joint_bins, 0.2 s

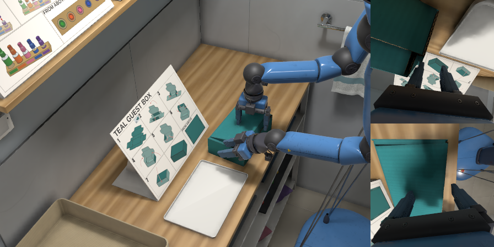R joints -33 16 79 1 -95 -62, 458 35 104, -1 1 -100, -100 -9 1, 92. L joints -4 -16 93 -1 -21 10, 504 183 88, 84 -6 -55, -2 99 -13, 41. Torso joints 830. Base. Camera 2 1328 1309, 37 -65 -66, -89 -45 -6

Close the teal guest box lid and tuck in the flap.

129 131 116 131 132 127 249 128 128 128 128 128 128 109 128 128 128 128
